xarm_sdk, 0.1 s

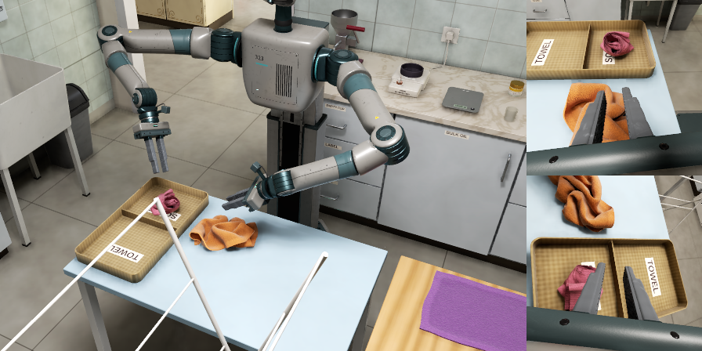R 546 -247 996, 45 46 -77, 89 -29 35, 30. L 544 23 937, 0 -80 -60, -99 -8 11, 26. Base. Camera 1766 738 2092, -73 -35 -59, -43 90 0
right.set_servo_cartesian([545.9, -246.6, 996.4, 155.6, -32.7, 85.9])
right.set_gripper_position(198)
left.set_servo_cartesian([543.6, 23.1, 937.0, 169.9, -52.4, -77.4])
left.set_gripper_position(176)
base.move(0.0, 0.0, 0.0)

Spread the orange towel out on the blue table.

right.set_servo_cartesian([545.6, -246.2, 996.5, 155.5, -32.7, 85.9])
left.set_servo_cartesian([541.9, 86.0, 937.2, 199.9, -50.0, -113.2])
left.set_gripper_position(196)
base.move(0.0, -0.1, 0.0)
